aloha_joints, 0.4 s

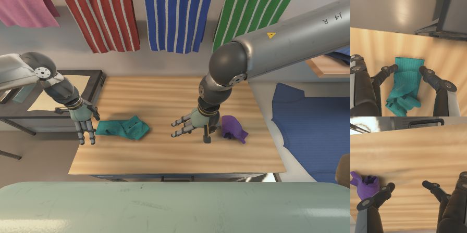R joints 117 26 -110 136 -68 11 107, 354 -94 924, 0 0 -100, -1 100 0, 60, tips 0 -40 145, 23 102 129, 0 38 146, -23 102 130. L joints 109 69 -120 116 -76 1 -42, 429 378 845, -2 0 -100, 100 4 -2, 45, tips 0 32 145, 23 -98 133, 0 -31 147, -23 -99 132. Torso joints 678. Base. Head 0 57. Camera 124 2 1391, 54 0 -84, 0 -100 0
[1.896, 1.197, -2.097, 2.027, -1.333, 0.022, -0.729, 0.36, 0.000, 0.032, 0.145, 0.023, -0.098, 0.133, 0.000, -0.031, 0.147, -0.023, -0.099, 0.132, 2.045, 0.462, -1.917, 2.374, -1.182, 0.198, 1.870, 0.48, 0.000, -0.040, 0.145, 0.023, 0.102, 0.129, 0.000, 0.038, 0.146, -0.023, 0.102, 0.130, 0.678, 0.000, 0.000, 0.000, 0.001, 1.002]

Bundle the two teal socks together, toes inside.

[1.889, 1.196, -2.098, 2.026, -1.326, 0.016, -0.730, 0.37, 0.000, 0.033, 0.145, 0.023, -0.102, 0.129, 0.000, -0.031, 0.147, -0.023, -0.102, 0.129, 2.044, 0.460, -1.918, 2.373, -1.182, 0.199, 1.872, 0.48, 0.000, -0.040, 0.145, 0.023, 0.102, 0.129, 0.000, 0.038, 0.146, -0.023, 0.103, 0.129, 0.678, 0.000, 0.000, 0.000, 0.001, 1.000]
